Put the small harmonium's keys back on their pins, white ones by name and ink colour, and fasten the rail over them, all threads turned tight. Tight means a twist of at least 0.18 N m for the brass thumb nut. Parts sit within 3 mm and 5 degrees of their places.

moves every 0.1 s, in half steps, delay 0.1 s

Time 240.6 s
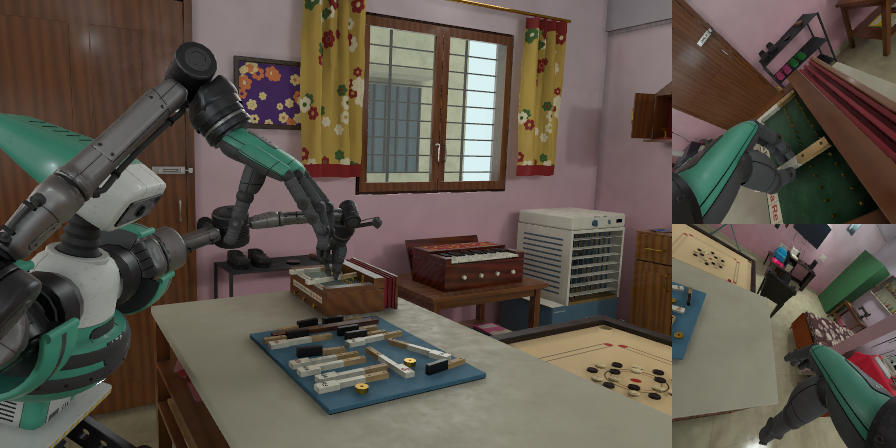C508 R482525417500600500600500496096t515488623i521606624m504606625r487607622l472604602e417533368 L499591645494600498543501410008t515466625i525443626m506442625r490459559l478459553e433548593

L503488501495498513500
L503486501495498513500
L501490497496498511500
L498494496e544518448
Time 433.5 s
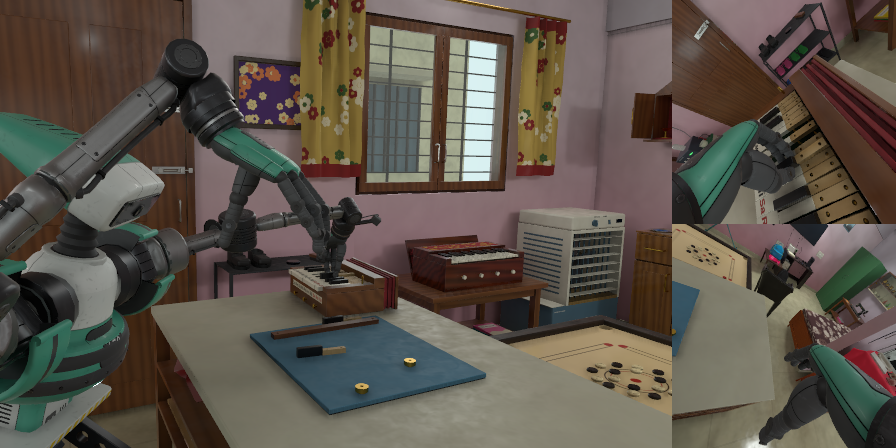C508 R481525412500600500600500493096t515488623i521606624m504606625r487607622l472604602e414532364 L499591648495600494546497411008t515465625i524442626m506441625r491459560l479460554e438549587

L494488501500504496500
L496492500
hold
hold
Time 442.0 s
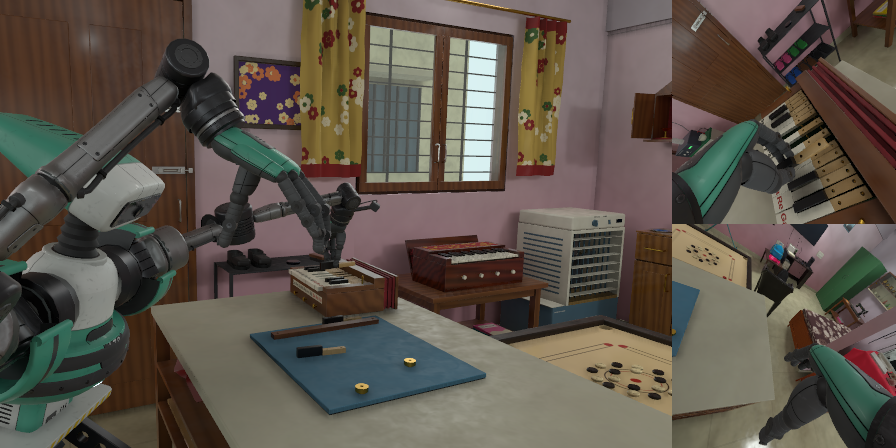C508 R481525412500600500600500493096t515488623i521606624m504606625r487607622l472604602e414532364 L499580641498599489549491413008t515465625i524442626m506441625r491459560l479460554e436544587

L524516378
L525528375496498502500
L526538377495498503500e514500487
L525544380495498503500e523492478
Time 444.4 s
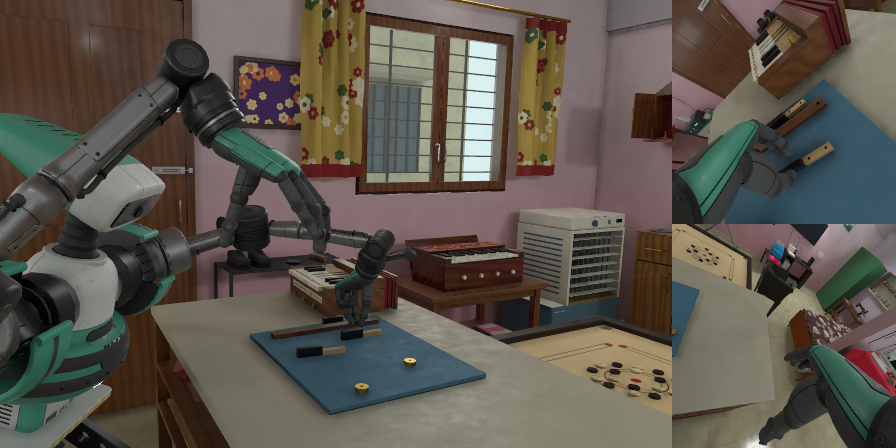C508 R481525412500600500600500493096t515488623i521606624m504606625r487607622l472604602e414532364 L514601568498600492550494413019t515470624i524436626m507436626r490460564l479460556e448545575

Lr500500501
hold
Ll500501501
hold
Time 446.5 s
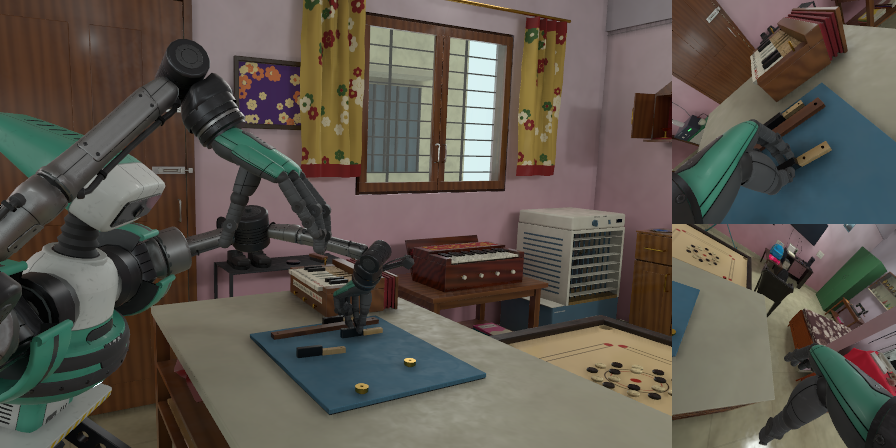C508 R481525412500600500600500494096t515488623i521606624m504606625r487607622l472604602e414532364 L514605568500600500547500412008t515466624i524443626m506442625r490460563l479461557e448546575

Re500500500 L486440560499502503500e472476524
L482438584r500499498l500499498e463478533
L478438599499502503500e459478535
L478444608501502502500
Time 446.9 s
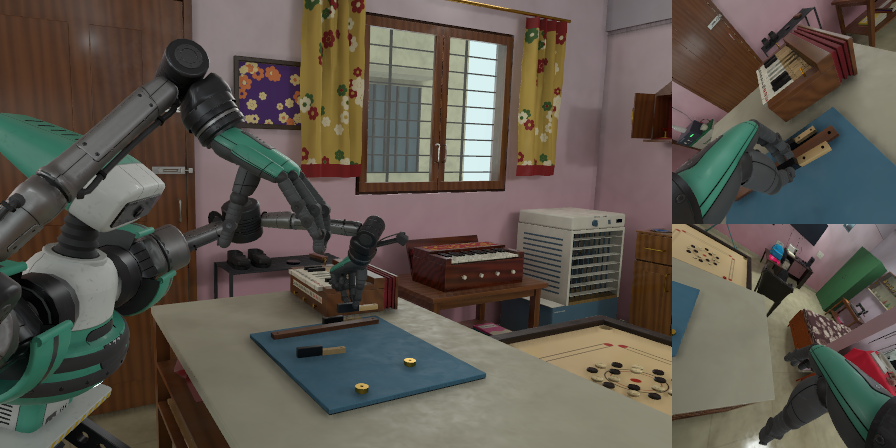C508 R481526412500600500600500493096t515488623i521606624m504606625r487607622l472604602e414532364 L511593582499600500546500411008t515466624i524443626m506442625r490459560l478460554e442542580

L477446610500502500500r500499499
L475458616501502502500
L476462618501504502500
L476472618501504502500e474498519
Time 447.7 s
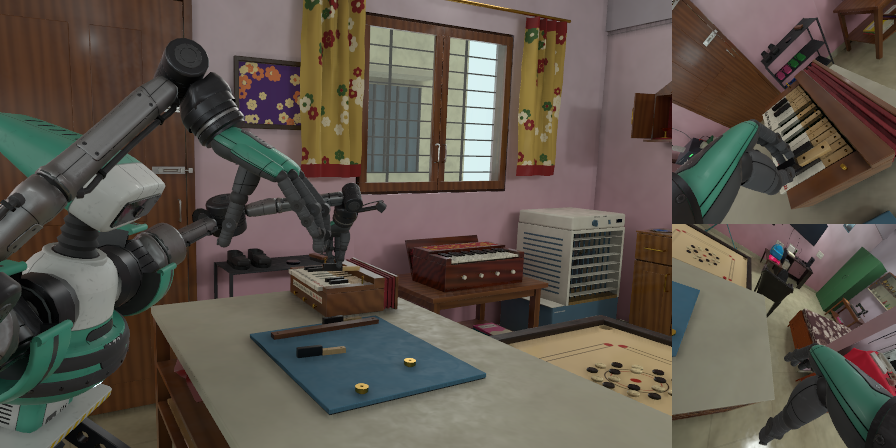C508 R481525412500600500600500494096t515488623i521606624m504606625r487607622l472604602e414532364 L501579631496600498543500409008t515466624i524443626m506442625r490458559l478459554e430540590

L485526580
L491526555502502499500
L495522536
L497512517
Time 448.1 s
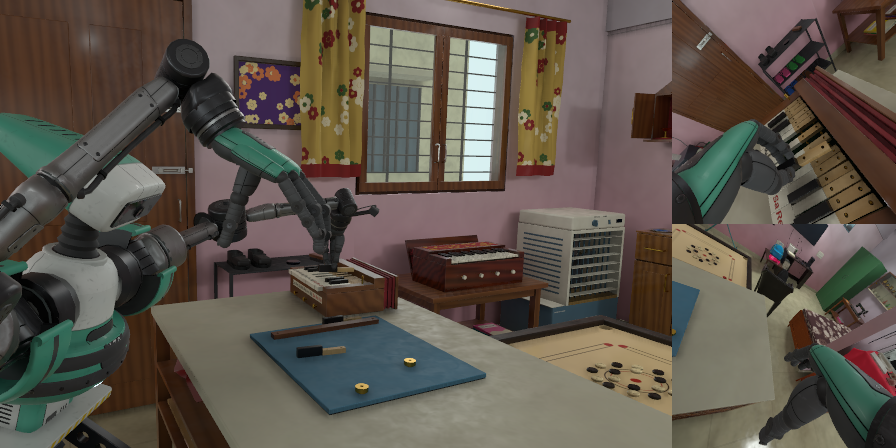C508 R481525412500600500600500493096t515488623i521606624m504606625r487607622l472604602e414532364 L497585647496600498541500409008t515466624i524443626m506442625r490458559l478459554e431545591

hold
hold
hold
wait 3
L503504501503496501500
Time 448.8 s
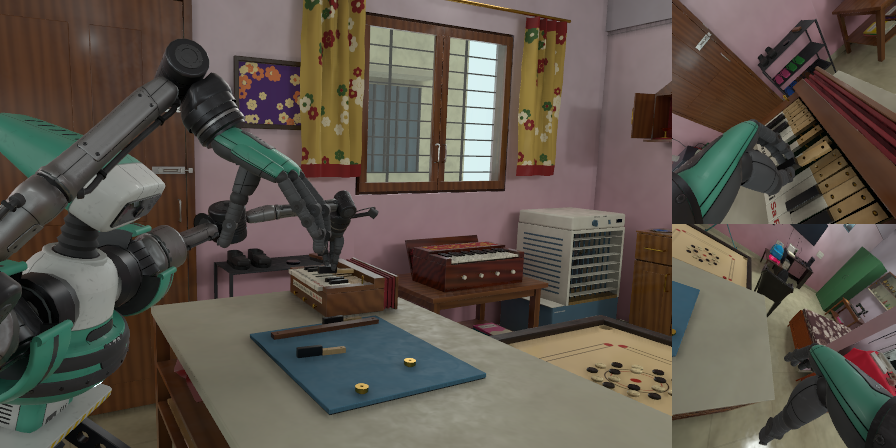C508 R481525412500600500600500494096t515488623i521606624m504606625r487607622l472604602e414532364 L497585648496600499541500409008t515466624i524443626m506442625r490458559l478459554e431545591

L506508499504492500500
L508508498504490500500
L506506499503492501500
L503506501
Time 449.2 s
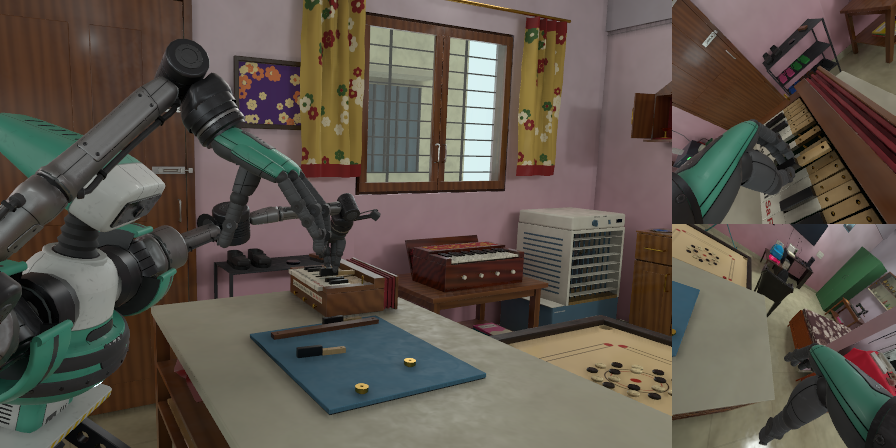C508 R481525412500600500600500494096t515488623i521606624m504606625r487607622l472604602e414532364 L499587648496600501546503411008t515466624i524443626m506442625r490458559l478459554e434545590

L500504500
L498504501
L498504501
L498506501
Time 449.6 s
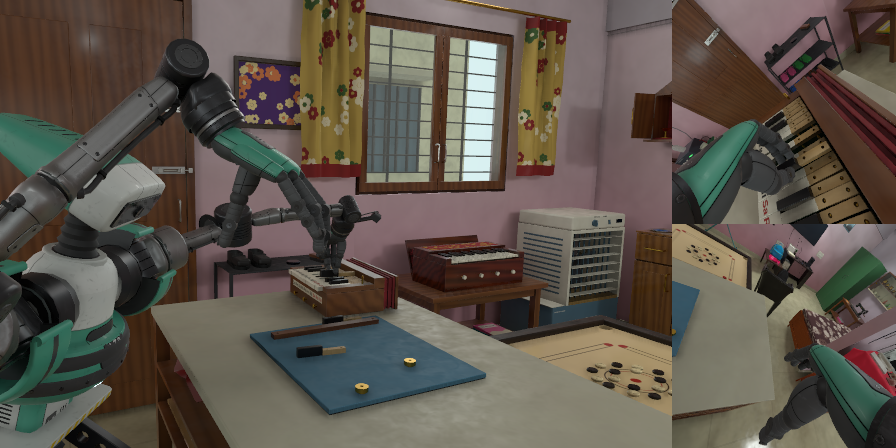C508 R481525412500600500600500494096t515488623i521606624m504606625r487607622l472604602e414532364 L499588648495600501547503412008t515466624i524443626m506442625r490458559l478459554e435546589

L498506501
L500508500
L502508499500498500500
L502506499
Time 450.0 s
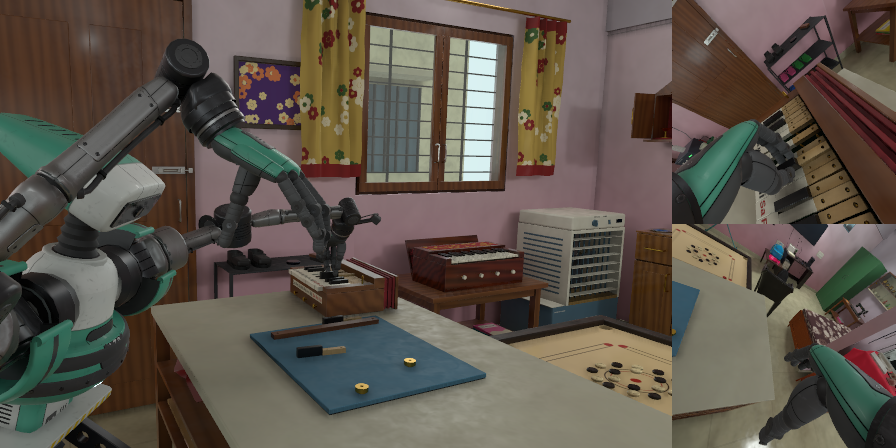C508 R481525412500600500600500494096t515488623i521606624m504606625r487607622l472604602e414532364 L499590648495600501547503412008t515466624i524443626m506442625r490458559l478459554e435547589

L500504500
hold
hold
Lt501494498i499505498
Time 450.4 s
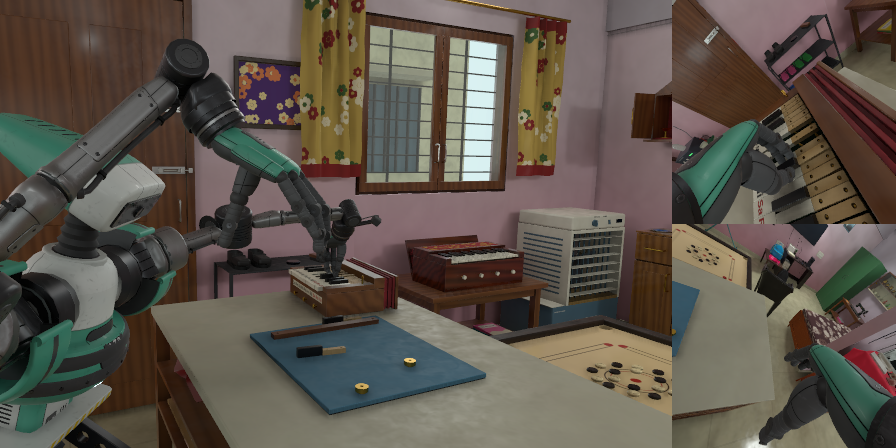C508 R481525412500600500600500494096t515488623i521606624m504606625r487607622l472604602e414532364 L499591648495600501547503412008t515466624i524443626m506442625r490458559l478459554e435547589

hold
hold
hold
hold
R485494487 L498500501498502501500t500497499i500502499m500501499
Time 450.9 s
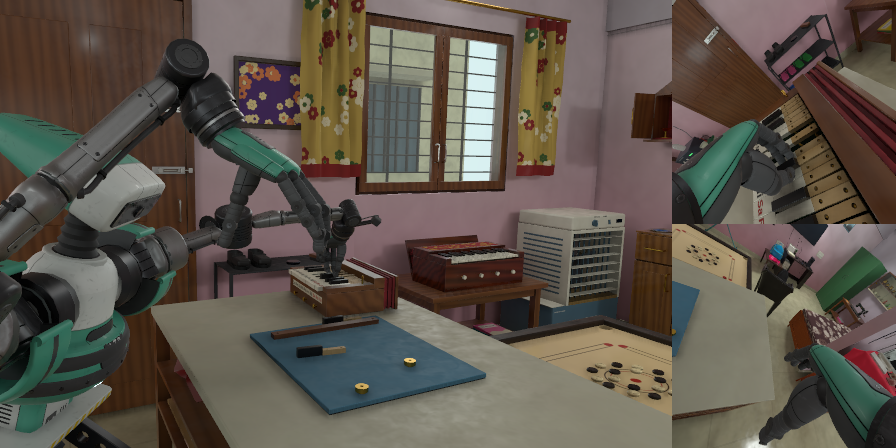C508 R481525412500600500600500494096t515488623i521606624m504606625r487607622l472604602e414532364 L499591648495600501547503412008t515466624i524443625m506442625r490458559l478459554e435547589

R470492474 L499500503498504501500t500499500i500499500m500500501
R451496457 Lt500501500m500499500
R438506443 Lt500502500i500498500m500498500
R426516431 Lt500502500i500498500m500497500
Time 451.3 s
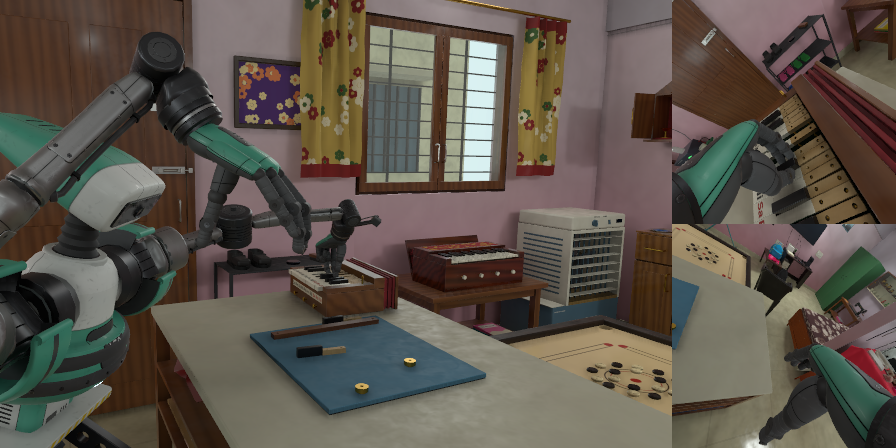C508 R474525405500600500600500494096t515488623i521606624m504606625r487607622l472604602e410534361 L499591648495600500546503411011t514467624i524442626m506441625r490458559l478459554e435547589

R418526424 L499494498t500503500i500497500m500497500
R413530424 L502478495500502500500t501501500i500496500m500497500r500500502l500500502
R416532425 L507462486500506500500t501501500r500502503l501502503
R427528435 L516452464499516498500r500502504
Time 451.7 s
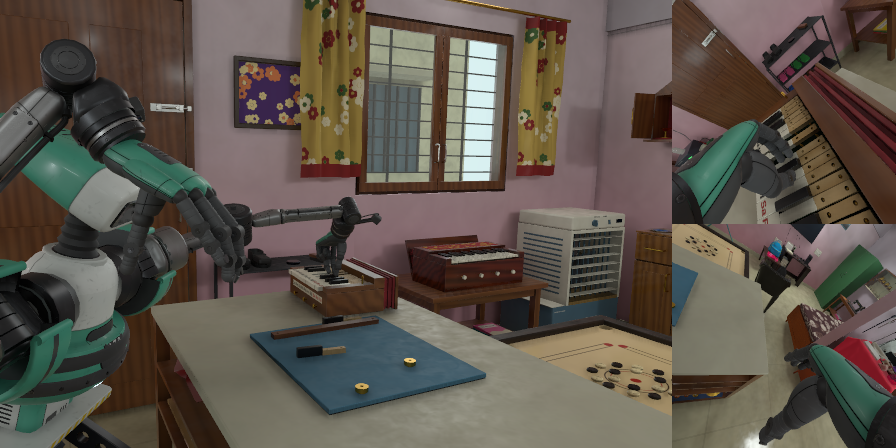C508 R457530390500600500600500494096t515488623i521606624m504606625r487607622l472604602e395545353 L499588648495600500545503411017t514470624i524438625m506437625r490459561l478460555e435547589

R440524447 L526450439499526498500r500501503l501501503
R457516461 L533452416500534500500r500500502l500500502
R472510473 L538456398500538500500r500500502e478476506
R487504486 L538462387499538498500r500500502l500500501e486476502
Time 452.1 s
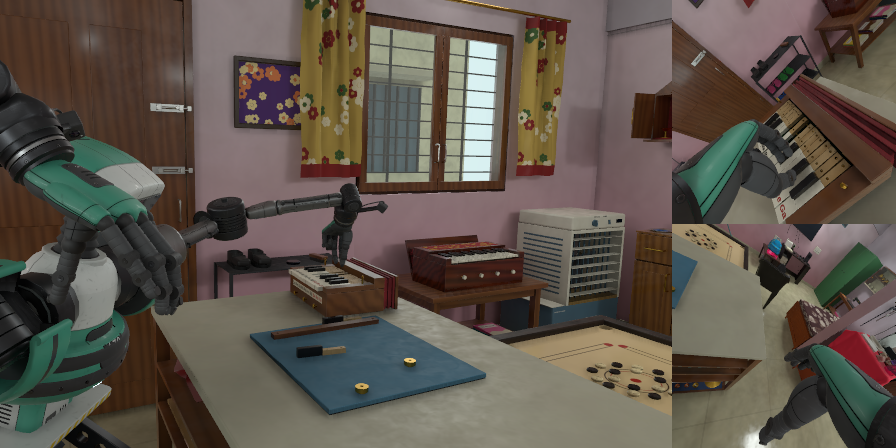C508 R445535379500600500600500494096t515488623i521606624m504606625r487607622l472604602e382554350 L505578633496600501526502403018t515470624i524437625m506437625r490460564l479461558e431542590

L531466384499536498500e493480499
R498500501 L526472382499532498500e500486496
L523474381497528499500e506482489
L516478380498522501500e514482482
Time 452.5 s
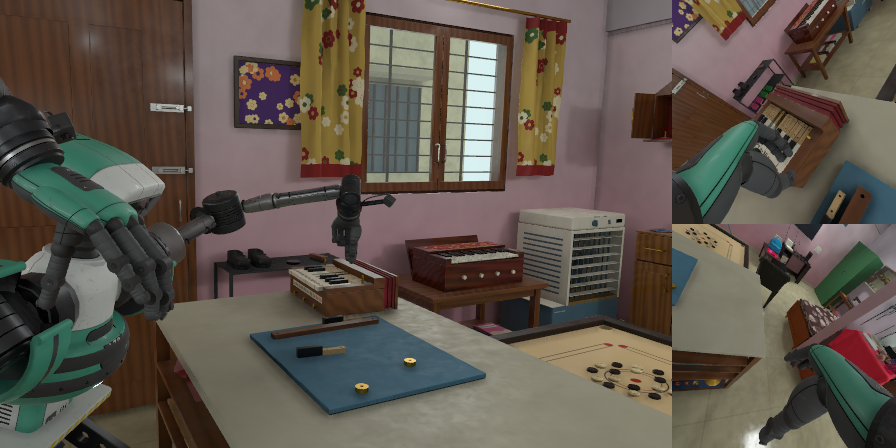C508 R444535378500600500600500494096t515488623i521606624m504606625r487607622l472604602e381556350 L512571609497600502501502400018t515470624i524437625m506437625r490460566l479461559e429538590

L511480378497518499500e517480479
L506484376497514499500e519480475
L503482375497512499500e521476470
L497486376498508501500e528480465
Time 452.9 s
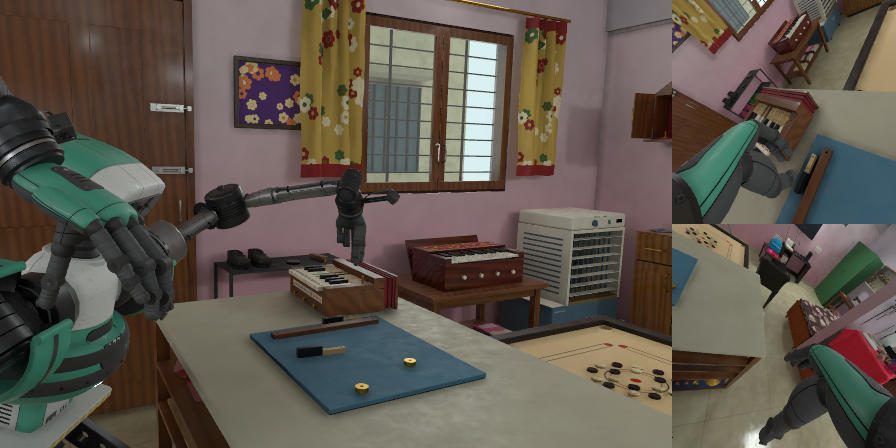C508 R444535378500600500600500494096t515488623i521606624m504606625r487607622l472604602e380556350 L514567579498600502488501401018t515470624i524437625m506437625r490460566l479461559e433533585

L492486375498504501500e529476458
L488490375e525466450
L484490377499498498500e521460446
L478492378499494498500e518456439
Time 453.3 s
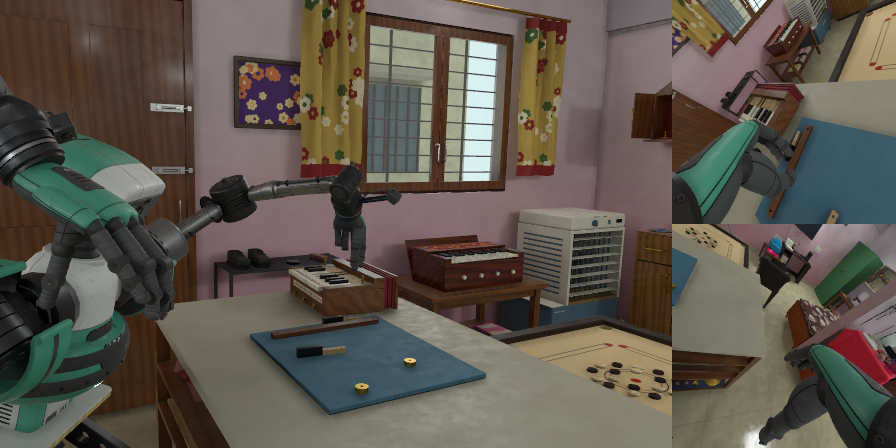C508 R444535378500600500600500494096t515488623i521606624m504606625r487607622l472604602e381556350 L512565556498600502486501401018t515470624i524437625m506437625r490460566l479461559e437528578

L474494380497492499500e519462433
L472496380497490499500e520466429
L472500385498488501500e518470425
R500498500 L475502399498488501500e512470428
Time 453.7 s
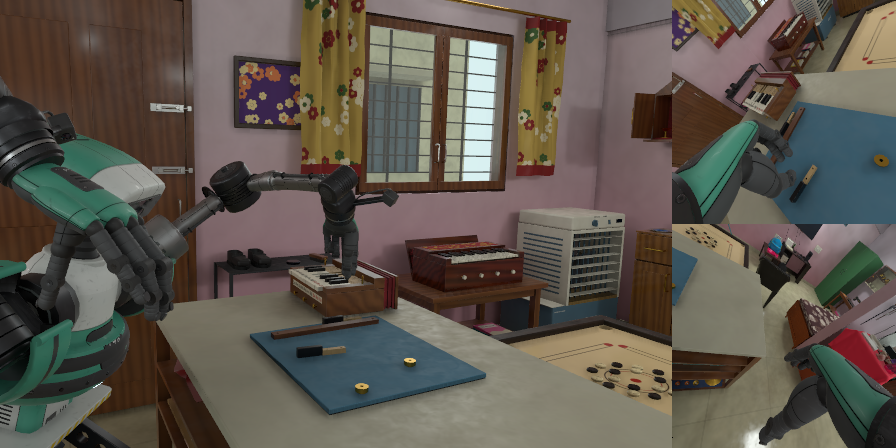C508 R444535378500600500600500494096t515488623i521606624m504606625r487607622l472604602e381556350 L506564528500600501494501400018t515470624i524437625m506437625r490460566l479461559e442518560

L476506416497490499500e509478438
L481506440497492499500e505488458
L487508462498494501500e504496471
L496504482498496501500
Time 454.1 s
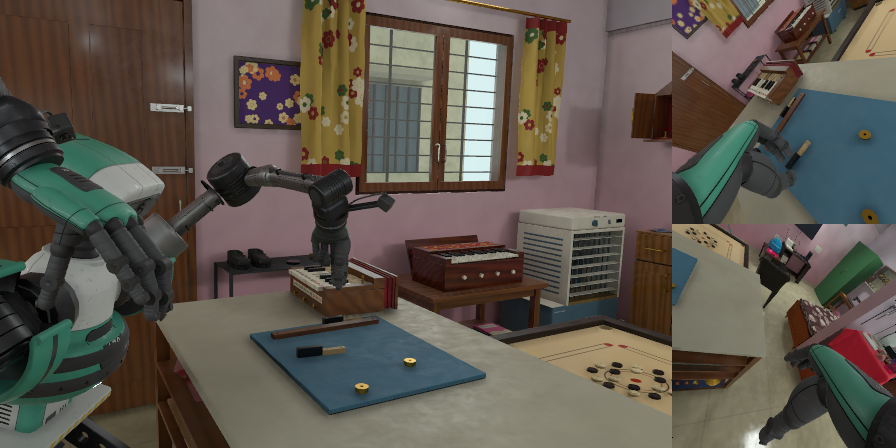C508 R444536378500600500600500494096t515488623i521606624m504606625r487607622l472604602e381556350 L502565515500600501500501400018t515470624i524437625m506437625r490460566l479461559e443515551

L499500494
hold
hold
B500501500
B496506499
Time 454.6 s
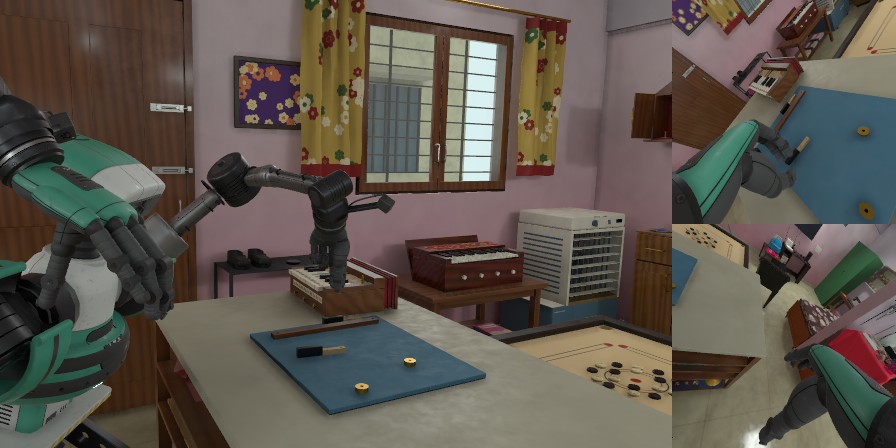C508 R444535378500600500600500494096t515488623i521606624m504606625r487607622l472604602e381556350 L502565513500600500501500400018t515470624i524437625m506437625r490460566l479461559e444515549

B489515497
B482526494
B476535493
B473540492
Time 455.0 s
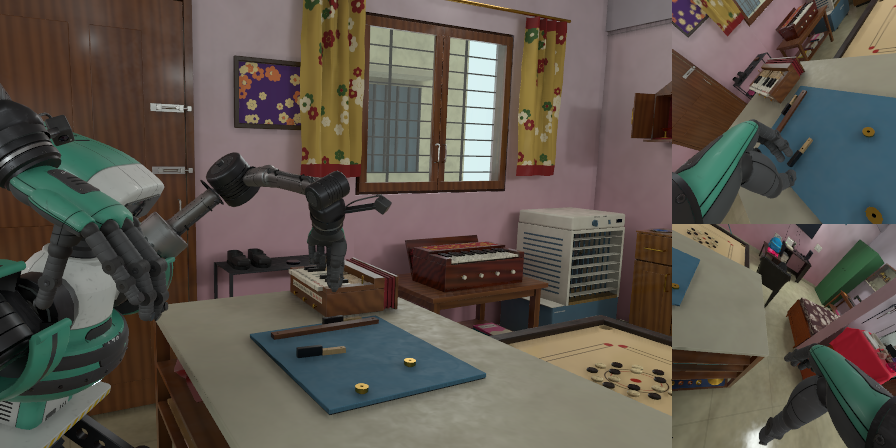C508 R439536384500600501600501492096t515488623i521606624m504606625r487607622l472604602e373556360 L498565519500600500500500400018t515470624i524437625m506437625r490460566l479461559e439515558

B473541492
B475537492
B479530493
B485521495
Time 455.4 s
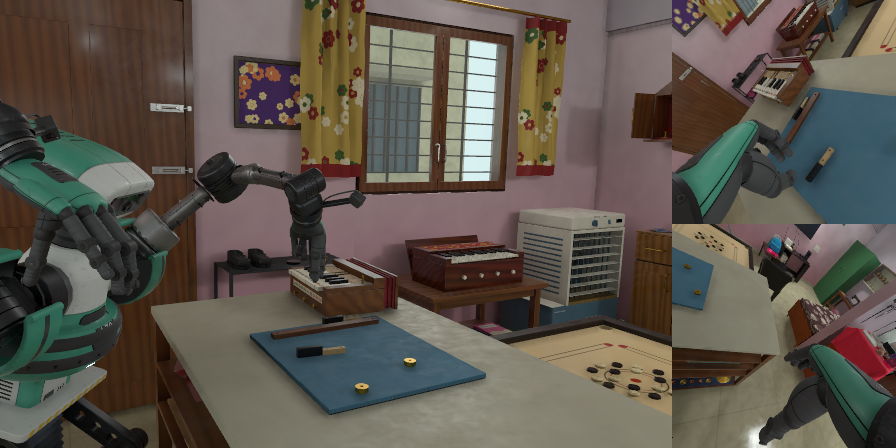C508 R427535400500600500600500490096t515488623i521606624m504606625r487607622l472604602e363556373 L489565533500600500498500400018t515470624i524437625m506437625r490460566l479461559e433515570

B493510498
hold
hold
hold
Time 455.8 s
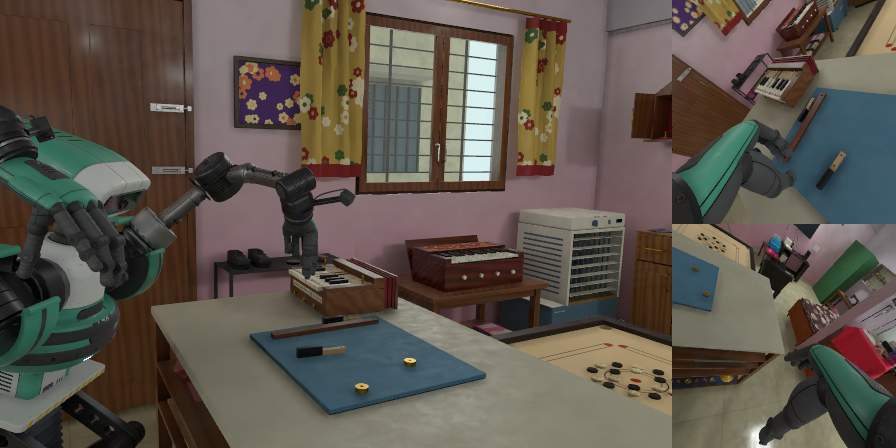C508 R423535405500600500599500490096t515488623i521606624m504606625r487607622l472604602e359556379 L486565537500600500497500400018t515470624i524437625m506437625r490460566l479461559e430515575

hold
hold
hold
hold
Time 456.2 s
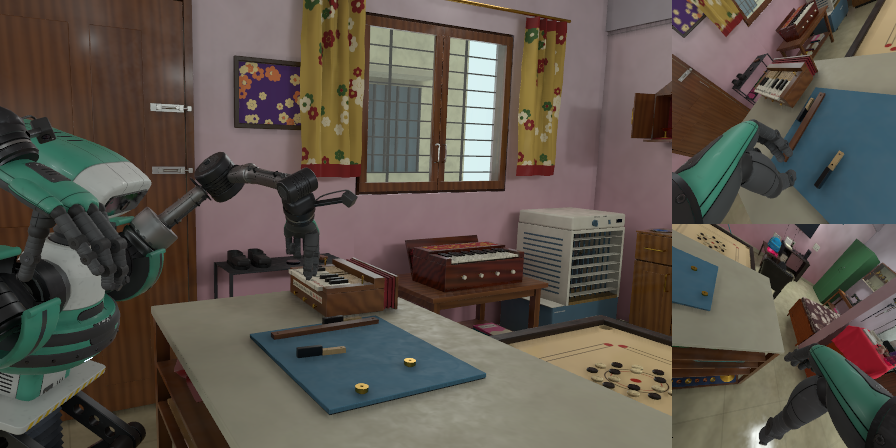C508 R423535405500600500599500490096t515488623i521606624m504606625r487607622l472604602e359556379 L486565537500600500497500400018t515470624i524437625m506437625r490460566l479461559e430515575

hold
hold
hold
L501516502500494500500
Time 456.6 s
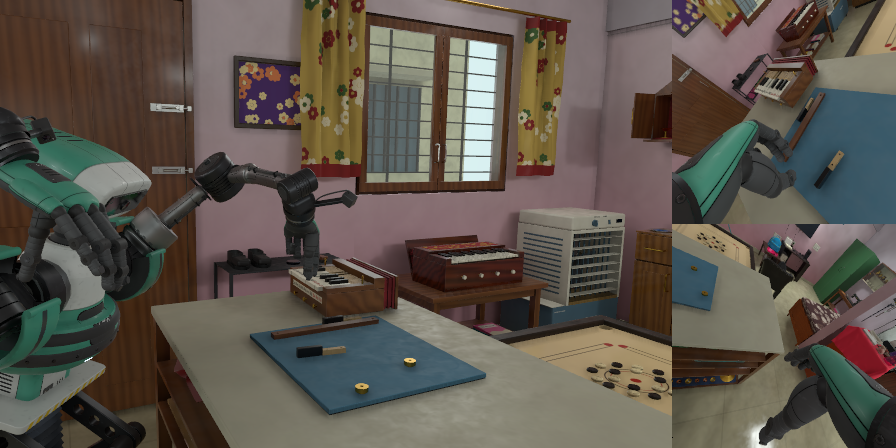C508 R423535404500600500599500490096t515488623i521606624m504606625r487607622l472604602e359556379 L486565537500600500497500400018t515470624i524437625m506437625r490460566l479461559e430515575

L503536501500488500500
L505558502500482500500
L507572501500478500500
L508588503500472500500e525532488
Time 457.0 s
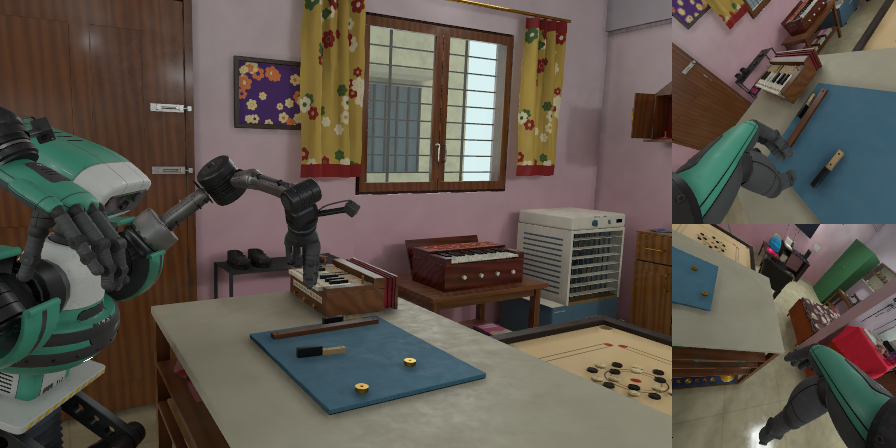C508 R423535404500600500599500490096t515488623i521606624m504606625r487607622l472604602e359556379 L487572537500600500504500400018t515470624i524437625m506437625r490460566l479461559e432518575

L508594503500470500500
L508586503500472500500
L505572502499478498500
L504552503499484498500
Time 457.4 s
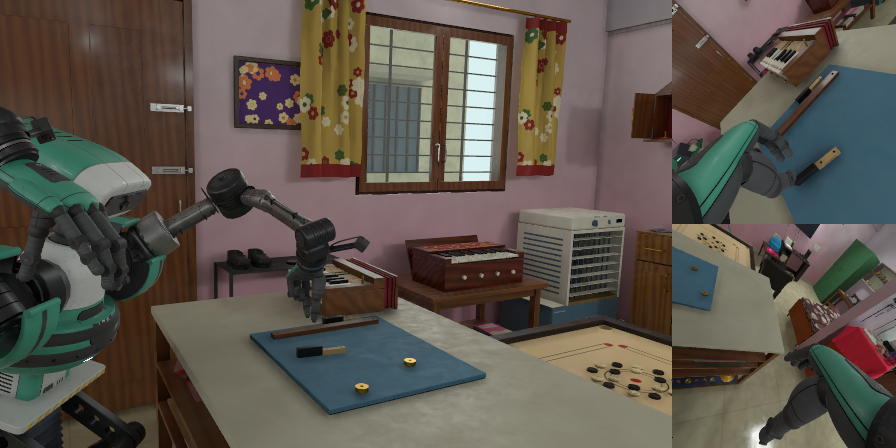C508 R423535404500600500599500490096t515488623i521606624m504606625r487607622l472604602e359556379 L488591538500600500525501403018t515470624i524437625m506437625r490460566l479461559e438526572

L503534501500488500500
L501516502
L500506500
hold
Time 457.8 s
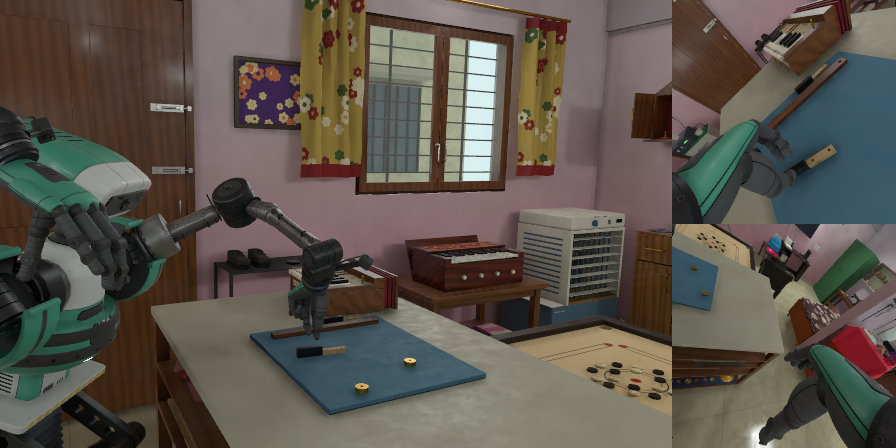C508 R423535404500600500599500490096t515488623i521606624m504606625r487607622l472604602e359556379 L489599538500600501534501406018t515470624i524437625m506437625r490460566l479461559e441530571

hold
hold
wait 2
L501514502
L503530501
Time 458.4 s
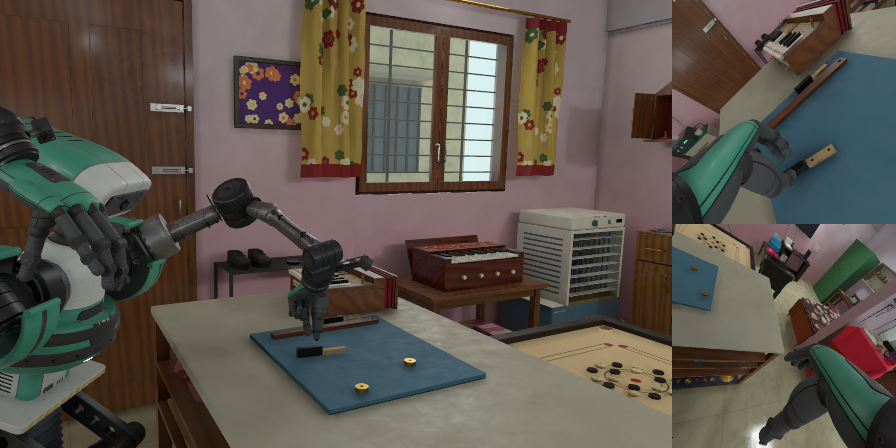C508 R423535404500600500599500490096t515488623i521606624m504606625r487607622l472604602e359556379 L489600538500600500533500406018t515470624i524437625m506437625r490460566l479461559e441530571

L503538501
L502532499t500497500i500503500m500503500e505510496
L500520500t500495500i500505500m500505500e501504497
Li500505500m500505500e499498498
